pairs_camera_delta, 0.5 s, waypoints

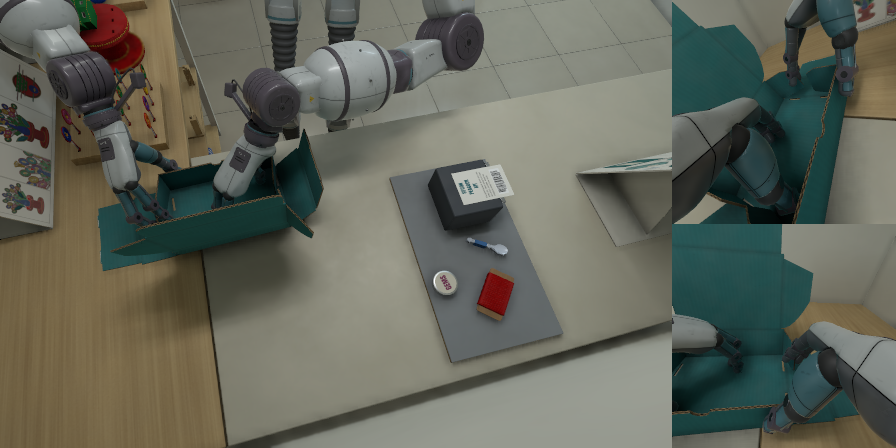R -349 -64 837, 42 42 81, -7 90 -43, 98, tips 22 1 155, 30 114 157, 5 125 154. L -203 -56 880, -5 41 91, 51 -77 38, 98, tips 21 2 153, 30 -116 155, 5 -117 154. Base. Camera 1633, 4 -40 -92

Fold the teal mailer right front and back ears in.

R: position x=+0 y=+9 z=-1 rotation rx=+1.5 ry=+0.8 rz=+3.5 grip=-16 thumb thumb_x=+0 thumb_y=+10 thumb_z=+0 index index_x=+0 index_y=+0 index_z=+0 middle middle_x=+1 middle_y=-8 middle_z=+1 | L: position x=+1 y=+4 z=+11 rotation rx=-0.1 ry=-0.1 rz=+0.0 grip=-4 thumb thumb_x=+1 thumb_y=-4 thumb_z=+1 index index_x=+0 index_y=+0 index_z=+0 middle middle_x=+0 middle_y=+1 middle_z=+1 | base forward=+0 left=+0 turn_left=+0.0
